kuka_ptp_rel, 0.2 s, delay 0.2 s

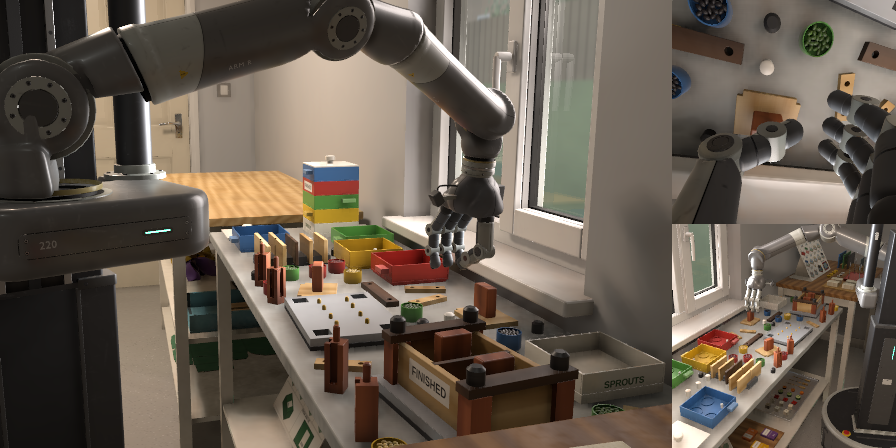R joints -71 66 28 56 -41 73 -97, 97 726 868, -12 1 -99, -98 16 12, 22, tips 0 7 164, 30 52 178, 0 52 178, -30 52 178. Torso joints 778. Base. Camera 922 -227 1176, -77 61 -18, 61 79 0

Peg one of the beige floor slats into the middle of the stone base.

PTP_REL {A1 -1.64, A2 3.35, A3 0.24, A4 -3.02, A5 0.01, A6 -0.48, A7 -0.79}
GRIP(22.6)
